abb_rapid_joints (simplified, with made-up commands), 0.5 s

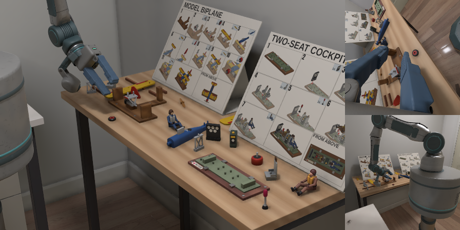R joints -20 63 108 -63 54 64, 479 -30 90, -1 -78 -63, -27 61 -74, 34. Torso joints 337. Base. Camera -646 -1339 726, 68 62 -39, 66 -75 -4
MoveAbsJ [-19.8,63.0,108.1,-63.1,54.4,63.5], v10, fine, tool0;
g_MoveTo 34.4;
Set_torso [337.4];
Set_base [0.0,0.0,0.0];

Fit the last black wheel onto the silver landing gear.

MoveAbsJ [-22.9,65.2,111.0,-68.7,59.5,37.6], v50, fine, tool0;
